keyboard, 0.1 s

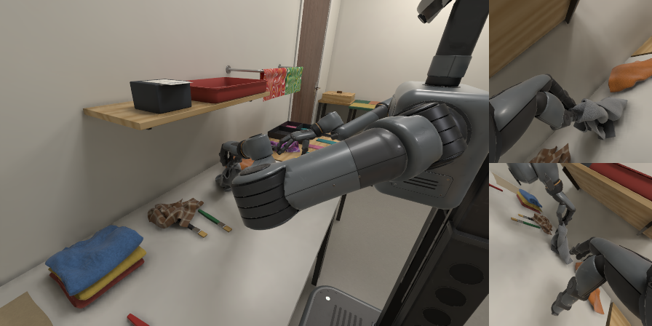R 217 387 891, -33 94 -2, -94 -33 -6, 96, tips 17 -13 122, 29 106 123, 6 107 124, -18 107 121. L -50 379 790, -28 90 34, 58 44 -69, 0, tips 16 -35 123, 24 -52 125, 6 -51 125, -13 -47 121. Base. Camera 1317, 1 43 90, 100 -2 0

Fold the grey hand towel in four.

L> d10 r10 s3 i1 e1 j1
